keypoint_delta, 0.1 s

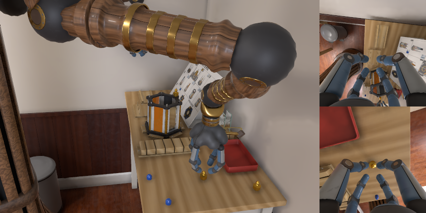R 183 628 801, 0 100 0, -77 -1 -64, 40, tips 0 -30 179, 30 0 179, 0 30 179, -29 0 179. L -113 391 1471, 1 100 0, 49 0 87, 39, tips 0 29 179, 29 0 179, 0 -29 179, -29 0 178. Camera 694, 1 44 90, 100 -3 0

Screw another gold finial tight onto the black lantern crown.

R500500500497500497503500503t500500500i500500500m500500500r500500500 L501502499497499496501499503t500500500i500500500m499500500r499500500
